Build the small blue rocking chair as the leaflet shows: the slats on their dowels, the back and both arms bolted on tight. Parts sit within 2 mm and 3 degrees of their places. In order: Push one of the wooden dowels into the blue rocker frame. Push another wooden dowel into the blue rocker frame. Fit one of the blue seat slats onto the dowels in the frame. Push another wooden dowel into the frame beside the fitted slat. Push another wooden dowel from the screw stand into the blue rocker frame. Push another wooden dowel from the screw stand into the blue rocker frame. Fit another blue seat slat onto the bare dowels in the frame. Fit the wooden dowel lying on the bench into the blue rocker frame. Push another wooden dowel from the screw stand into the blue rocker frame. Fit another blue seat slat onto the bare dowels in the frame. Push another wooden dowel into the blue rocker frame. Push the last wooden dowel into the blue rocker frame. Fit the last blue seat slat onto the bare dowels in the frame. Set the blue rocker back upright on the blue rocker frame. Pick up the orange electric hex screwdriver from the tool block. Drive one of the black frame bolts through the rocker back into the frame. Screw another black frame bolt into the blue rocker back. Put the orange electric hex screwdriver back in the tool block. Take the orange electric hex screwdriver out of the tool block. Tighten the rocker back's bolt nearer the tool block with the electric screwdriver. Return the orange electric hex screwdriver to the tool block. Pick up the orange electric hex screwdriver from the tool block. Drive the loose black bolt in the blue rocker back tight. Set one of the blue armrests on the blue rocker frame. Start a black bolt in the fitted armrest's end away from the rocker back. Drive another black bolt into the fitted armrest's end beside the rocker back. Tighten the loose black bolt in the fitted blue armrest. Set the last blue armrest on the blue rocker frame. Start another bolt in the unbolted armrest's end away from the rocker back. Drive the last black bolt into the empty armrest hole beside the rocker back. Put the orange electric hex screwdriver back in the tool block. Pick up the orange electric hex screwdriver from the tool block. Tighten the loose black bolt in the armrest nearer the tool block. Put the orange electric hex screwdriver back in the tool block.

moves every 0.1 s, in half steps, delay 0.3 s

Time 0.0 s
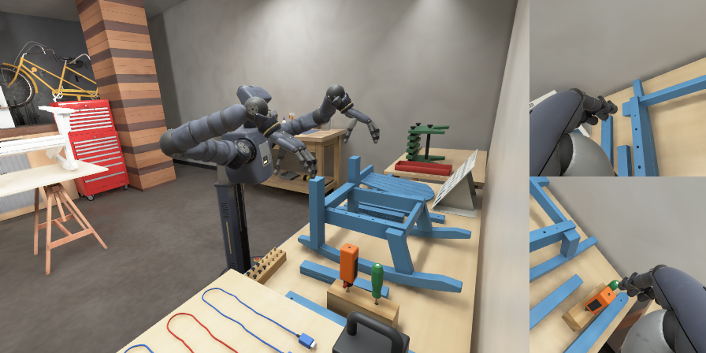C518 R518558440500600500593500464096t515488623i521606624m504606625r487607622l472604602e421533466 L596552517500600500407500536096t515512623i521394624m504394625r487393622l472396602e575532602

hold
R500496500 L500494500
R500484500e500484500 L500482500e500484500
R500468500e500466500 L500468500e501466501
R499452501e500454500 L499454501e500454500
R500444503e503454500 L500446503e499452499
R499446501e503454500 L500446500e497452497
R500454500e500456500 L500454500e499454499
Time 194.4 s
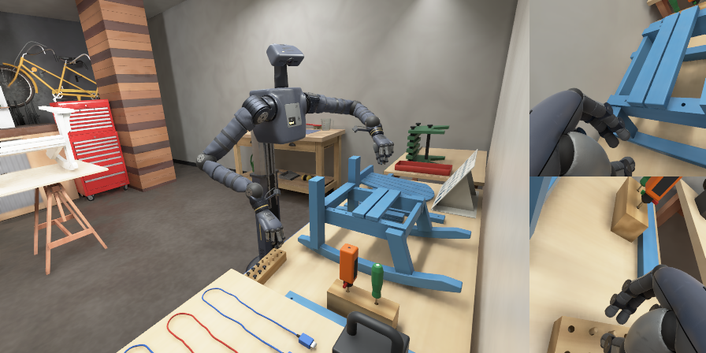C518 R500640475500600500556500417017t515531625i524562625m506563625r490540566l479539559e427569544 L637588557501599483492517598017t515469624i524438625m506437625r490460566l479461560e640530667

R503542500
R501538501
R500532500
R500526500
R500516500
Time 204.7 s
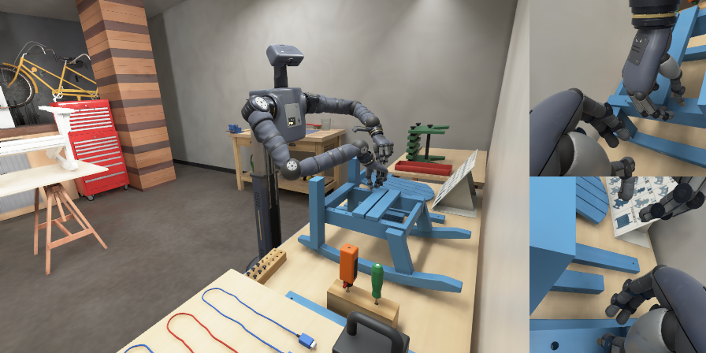C518 R621609534499600500594501533016t516532625i524563625m506562625r490540566l479539560e523576510 L637588557501599483492517598017t515469624i524438625m506437625r490460566l479461560e640530667

R499486499 L499500499
hold
hold
hold
R483498477500502500500 L499500501
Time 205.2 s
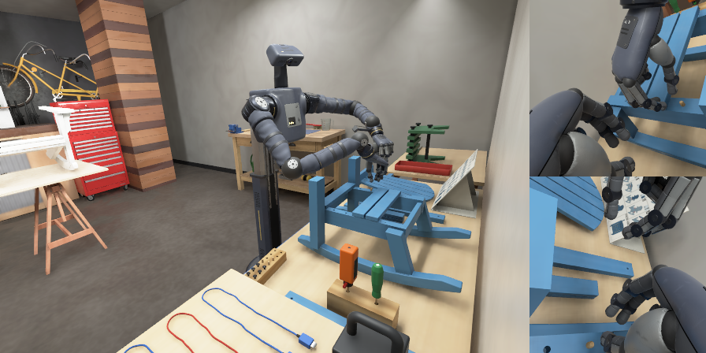C518 R621602534500600500594500533016t516532624i524563625m506562625r490540566l479539560e523574509 L637588557501599483492517598017t515469624i524438625m506437625r490460566l479461560e641530667

R467494451
R452492424500504500500
R445492411500504500500
R439490405500504500500
R438488404500506500500
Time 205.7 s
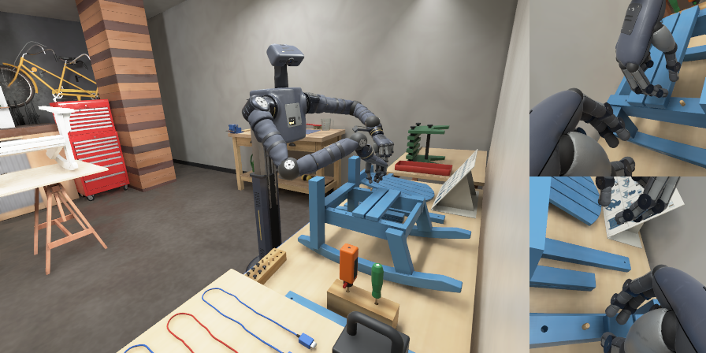C518 R615601525500600500595500531016t515532624i524563625m506562625r490540566l479539560e517574504 L637588557501598483492517598017t515469624i524438625m506437625r490460566l479461560e640530667

R438490404
R439492405501504501500
R440490404501506501500
R438490404500506500500
R435492407499506501500
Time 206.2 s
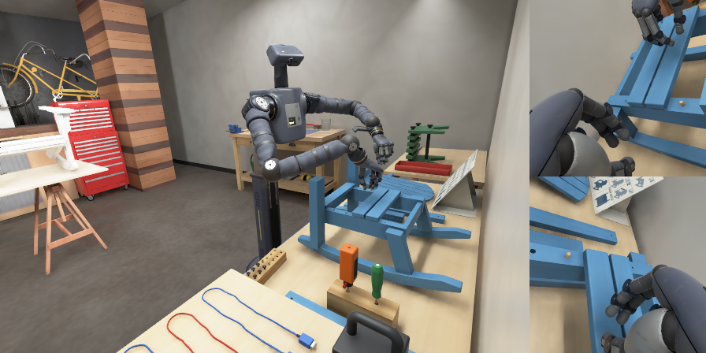C518 R599598500500600500596499527016t515532624i524563625m506562625r490540566l479539560e499570494 L637588557501598483492517598017t515469624i524438625m506437625r490460566l479461560e641530667

R431498411
R422506420500504500500
R412514429500506500500
R404524446500506500500
R400534462500506500500
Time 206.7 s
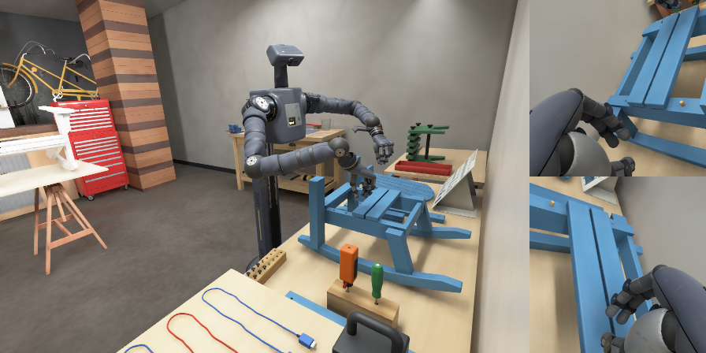C518 R580597476500600500597500523016t515532624i524563625m506562625r490540566l479539560e483564489 L637588557501599483492517598017t515469624i524438625m506437625r490460566l479461560e640530667

R397542479500506500500
R398548492500506500500
R398550500
R398552503501504501500
R398552503500506503500
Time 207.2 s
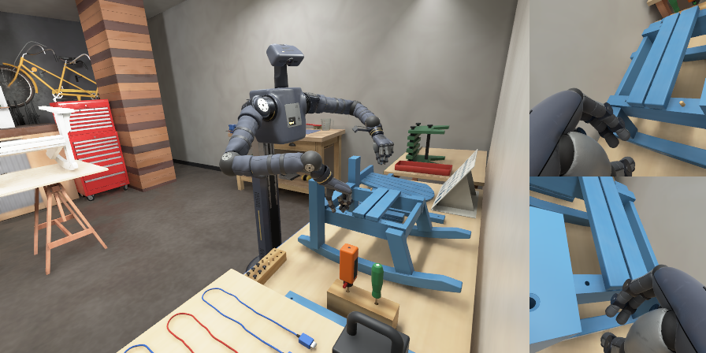C518 R554607467501600500599499517016t515532624i524563625m506562625r490540566l479539560e458559492 L637588557501599483492517598017t515469624i524438625m506437625r490460566l479461560e640530667

R398554503499506501500
R398554503500504500500
R398554503500504500500
R398552503501506501500
R398554503501506501500
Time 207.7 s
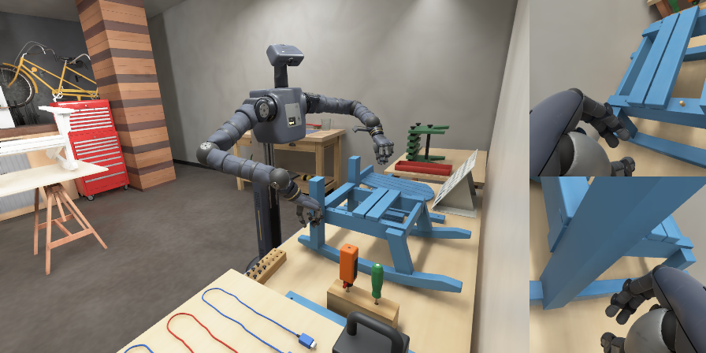C518 R527621467500600500599500513016t515532624i524563625m506562625r490540566l479539560e438548499 L637588557501598483492517598017t515469624i524438625m506437625r490460566l479461560e640530667

R400554504
R405552504500504500500
R434548504
R463544503
R487528501
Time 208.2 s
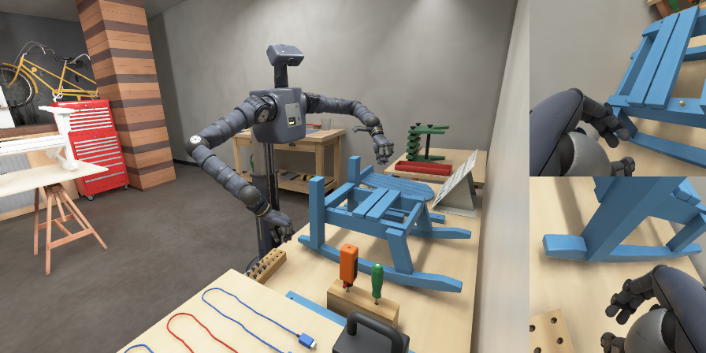C518 R501634468501600500600499508016t515532624i524563625m506562625r490540566l479539560e427545509 L637588557501599483492517598017t515469624i524438625m506437625r490460566l479461560e641530667

hold
hold
hold
hold
R500500500
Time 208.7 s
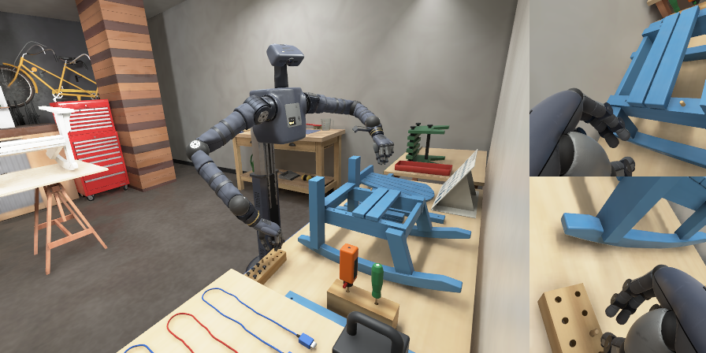C518 R496640468501600500600499508016t515531624i524563625m506562625r490540566l479539560e427549512 L637588557501599483492517598017t515469624i524438625m506437625r490460566l479461560e640530667

R500510500
R499526499
R499538499500502500500
R500540497
R499536499
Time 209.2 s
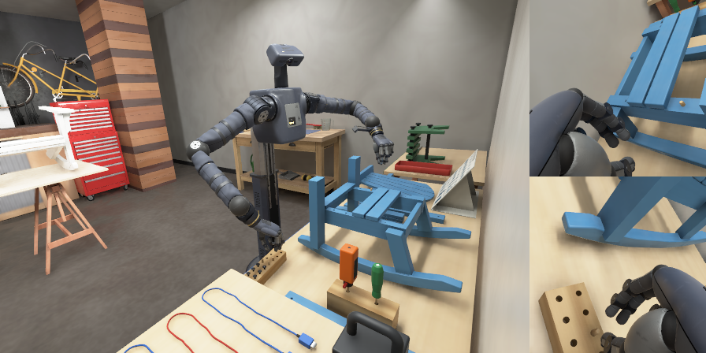C518 R496643468500600500600500508016t515531624i524563625m506562625r490540566l479539560e428552512 L637588557501599483492517598017t515469624i524438625m506437625r490460566l479461560e641530667

R500530500
R500520500
hold
hold
hold
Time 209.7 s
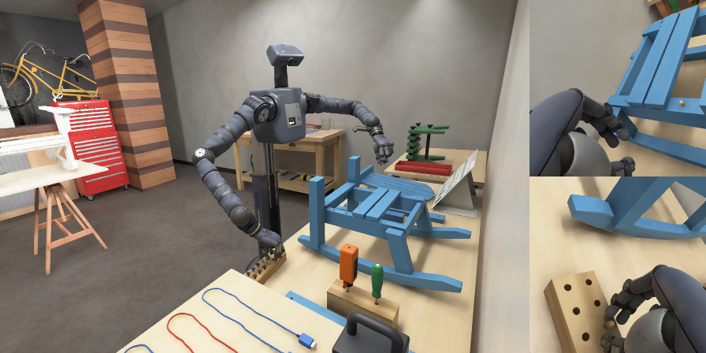C518 R496652468500600500600500507016t515531624i524563625m506562625r490540566l479539560e432559514 L637588557501599483492517598017t515469624i524438625m506437625r490460566l479461560e640530667

hold
R500500500t500503500i500497500m500496500
Rt500504500i500496500m500495500
Rm500495500
Rt500503500i500496500m500495500
Rt500503500i500496500m500495500
Rt499503500i500496500m500495500
Rt499503500i500496500m500495500
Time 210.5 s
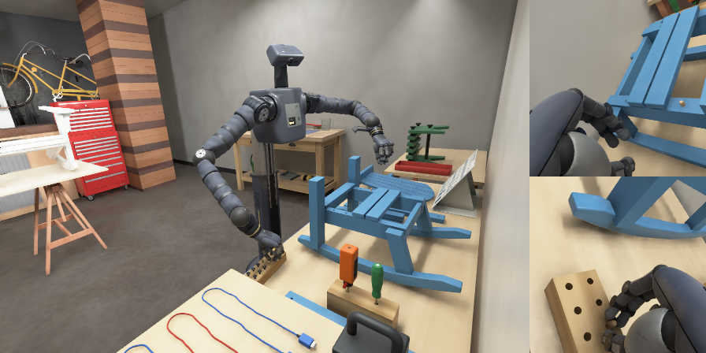C518 R496652468500600500600500507008t515535624i524559625m506557625r490540566l479539560e432559514 L637588557501599483492517598017t515469624i524438625m506437625r490460566l479461560e640530667

Rt500504500i500496500
Rt500499500i500498500m500499499
Rt500501499i500500499r500500499l500500499
R500498500l500500498
R500486500t500503499i499499499m500499500r500500498
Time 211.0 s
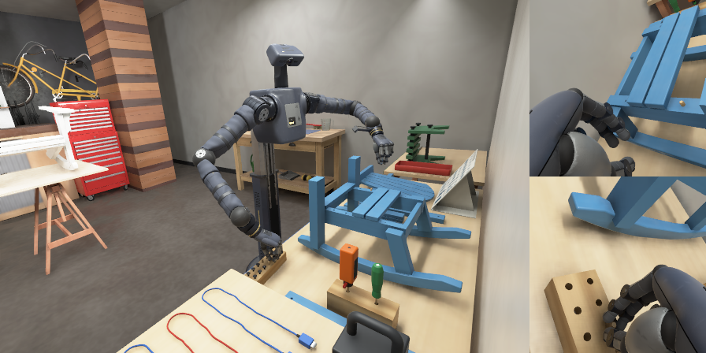C518 R496652468500600500600500507000t515538625i524554626m506551626r490540566l479539560e432559514 L637588557501599483492517598017t515469624i524438625m506437625r490460566l479461560e640530667

R500472500i499498500
R500460500
R503456500
R520448494
R541442487e501458465
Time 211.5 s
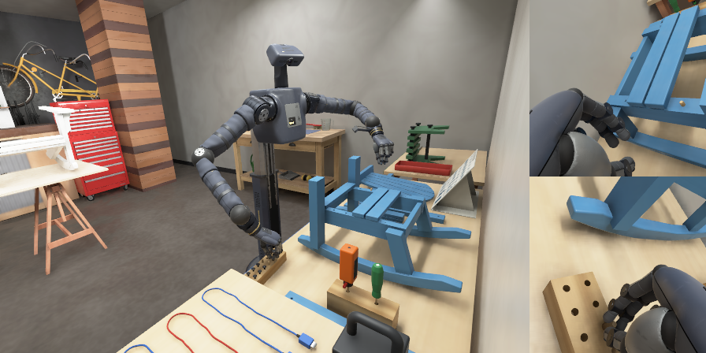C518 R496648468500600500600500507000t515538624i524555625m506551625r490540564l479539558e430555513 L637588557501599483492517598017t515469624i524438625m506437625r490460566l479461560e641530667

R565440477e518468453
R583442470
R592442467
R592442470
R593442477
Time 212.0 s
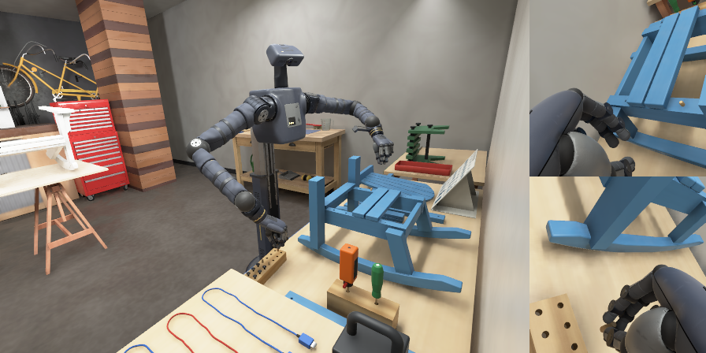C518 R506633465500600500600500507000t515538624i524554626m506551625r490540564l479539558e432547504 L637588557501599483492517598017t515469624i524438625m506437625r490460566l479461560e640530667

R596444489500500500500
R598446501
R599448514
R598452530
R595458544
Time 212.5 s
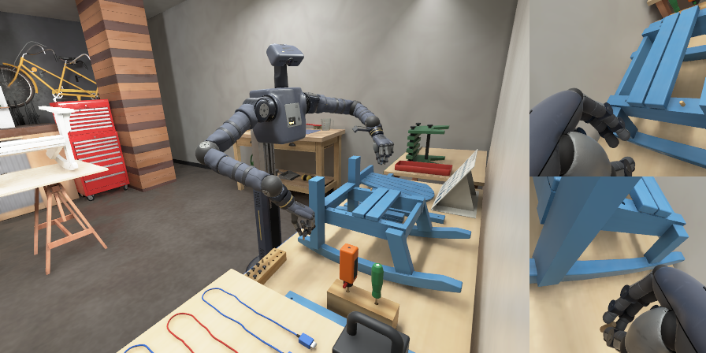C518 R531618459500600500600500507000t515538624i524554625m506551625r490540564l479539558e445552496 L637588557501599483492517598017t515469624i524438625m506437625r490460566l479461560e640530667

R591462554
R588466559
R585468562
R579474559
R554498542
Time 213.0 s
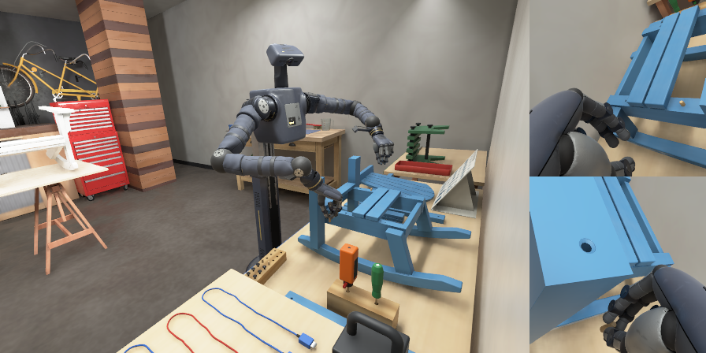C518 R556607469500600500600500507000t515538624i524554625m506551625r490540564l479539558e460560492 L637588557501599483492517598017t515469624i524438625m506437625r490460566l479461560e640530667

R528524523
R508524508
hold
hold
hold
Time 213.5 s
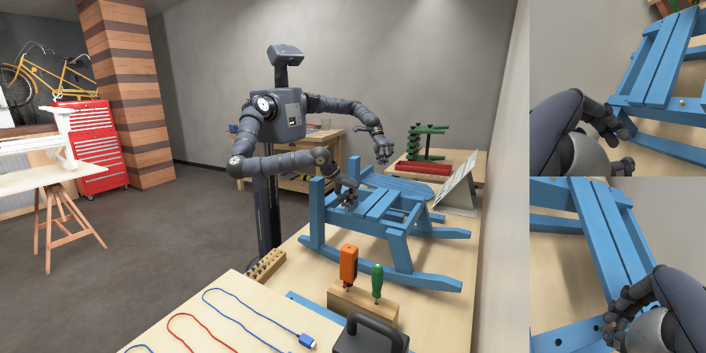C518 R571606480500600500600500507000t515538624i524554626m506551625r490540564l479539558e470566492 L637588557501599483492517598017t515469624i524438625m506437625r490460566l479461560e641530667

R501502501
R503504500
R501506499
R500506500
R499506501
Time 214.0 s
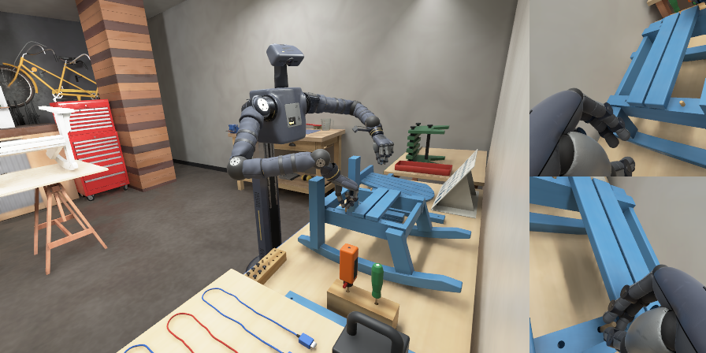C518 R571607480500600500600500507000t515538624i524554625m506551625r490540564l479539558e470566493 L637588557501599483492517598017t515469624i524438625m506437625r490460566l479461560e641530667

R500506500
R500504500
R500504500
hold
hold
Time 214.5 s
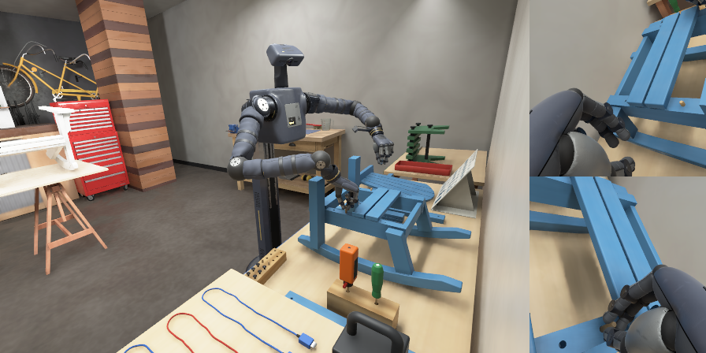C518 R571608480500600500600500507000t515538624i524554625m506551625r490540564l479539558e470566493 L637588557501599483492517598017t515469624i524438625m506437625r490460566l479461560e640530667

R500502500
hold
Rt501502500
Rt500501500i500499500
Rt500499500i500501500m500501500
Rt500498500i500502500m500503500
Rt500496500i500504500m500504500
Rt500495500i500505500m500505500
Rt500495500i500506500m500510500r500500501l500500501
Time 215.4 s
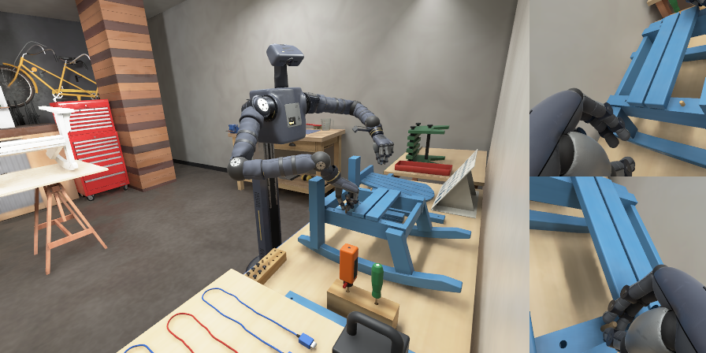C518 R571609480500600500600500507002t515537624i524555626m506551625r490540564l479539558e470566493 L637588557501599483492517598017t515469624i524438625m506437625r490460566l479461560e640530667

Rt500497500r500500502
hold
Rl500500501
R500496500
R500482500
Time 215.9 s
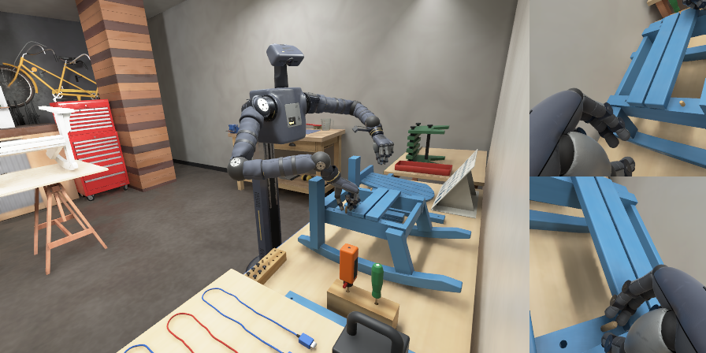C518 R571609480500600500600500507016t515532624i524562626m506563625r490540566l479539559e470567493 L637588557501599483492517598017t515469624i524438625m506437625r490460566l479461560e641530667

R501468501500496500500
R503472503500488500500
R504486504500478500500
R507496504500470500500
R508498506500466500500
R508498506500464500500
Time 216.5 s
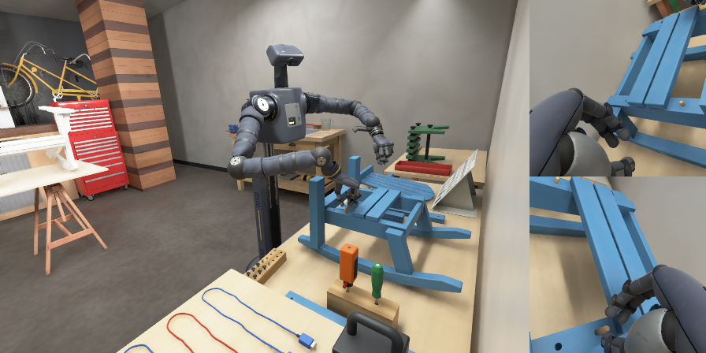C518 R571604480500600500599500513017t515531624i524562626m506563625r490540566l478539559e471565491 L637588557501599483492517598017t515469624i524438625m506437625r490460566l479461560e641530667

R508498506500464500500
R508498506500466500500
R507500504500470500500
R506502503500478500500
R501504501500486500500
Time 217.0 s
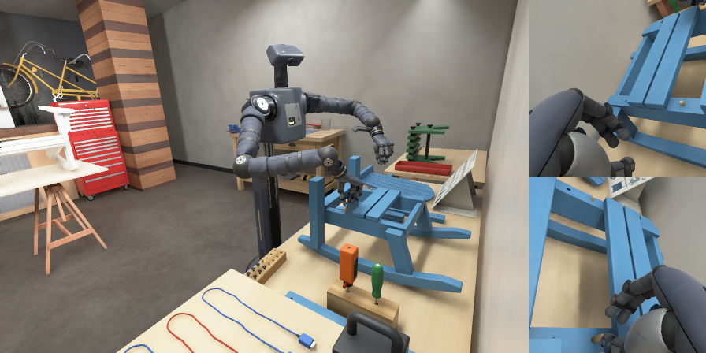C518 R574603482500600500590500543017t515531624i524562626m506563625r490540566l478539559e478564489 L637588557501599483492517598017t515469624i524438625m506437625r490460566l479461560e641530667

R499510501
R500514500500498500500
R500520500
R500524500
R499528501
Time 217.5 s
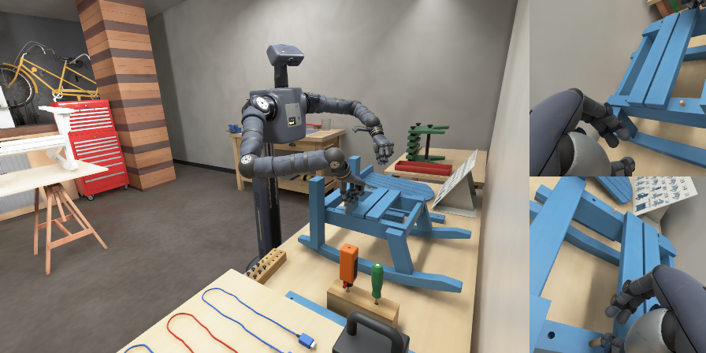C518 R574605482500600500583500556017t515531624i524562626m506563625r490540566l478539559e481564489 L637588557501599483492517598017t515469624i524438625m506437625r490460566l479461560e640530667

R499534501
R500540500
R500546500
R500552500
R499556501t500499501
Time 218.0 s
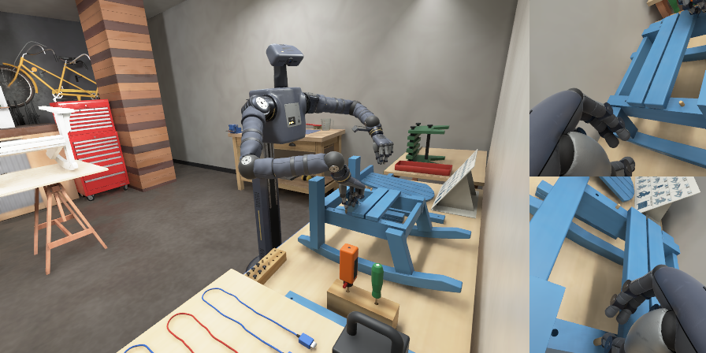C518 R574608482501600499583500556016t515531624i524562626m506563625r490540566l478539559e482565490 L637588557501598483492517598017t515469624i524438625m506437625r490460566l479461560e640530667

R499554501t500499502
R500546503
R501530501
R500512500t501499502
R500488500
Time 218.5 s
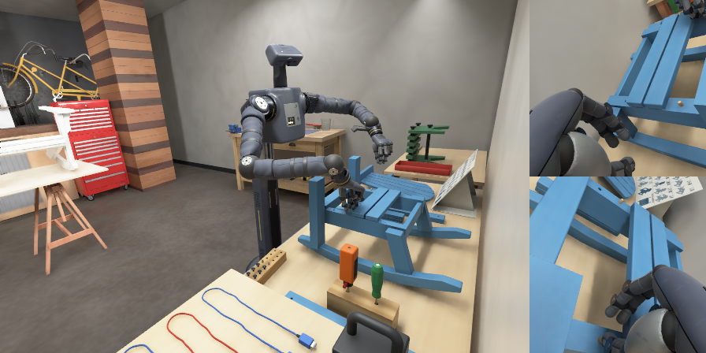C518 R574610482501600498583501556016t515532623i524562626m506563625r490540566l478539559e482566490 L636588558501598482492518598017t515469624i524438625m506437625r490460566l479461560e641530667

R500466500
R499454499
R496460501t500500499
R497478503t500501499
hold
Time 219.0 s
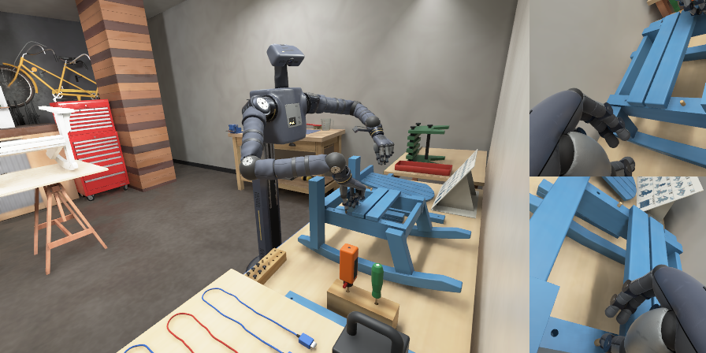C518 R575606482500600499583501556017t515530626i524562626m506563625r490540566l478539559e482564489 L637588556501599483492517598017t515469624i524438625m506437625r490460566l479461560e641530667

hold
hold
R500500500 L494522508501510499500t500505500i500495500m500495500
L489544520504520499500t500513500i500487500m500487500
L484562527504526499500t500521500i500479500m500479500
